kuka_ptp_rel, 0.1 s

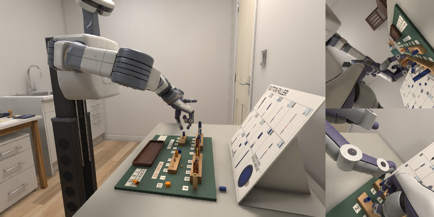R joints 79 25 -102 115 36 -71 83, 476 15 872, 0 1 -100, 94 35 0, 6, tips 15 32 124, 15 63 125, 7 44 73, -10 40 65, -21 39 59. L joints 45 67 -75 114 1 33 -32, 476 110 974, 76 -65 0, 65 76 0, 96, tips 15 12 123, 23 -106 124, 6 -106 125, -10 -40 66, -21 -39 60. Torso joints 694. Base. Camera 570 -825 1121, -22 96 -18, 97 22 -3

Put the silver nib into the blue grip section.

R: PTP_REL {A1 -1.33, A2 -0.37, A3 0.45, A4 0.06, A5 -0.72, A6 -3.74, A7 4.06}
R: GRIP(4.8)
R: SET_middle({middle_x 0.4, middle_y 0.1, middle_z -1.0})
R: SET_ring({ring_x -0.5, ring_y -0.1, ring_z -1.5})
R: SET_little({little_x 0.3, little_y 0.1, little_z -1.4})
L: PTP_REL {A1 0.00, A2 0.01, A3 0.00, A4 0.06, A5 -0.01, A6 -0.05, A7 -0.01}
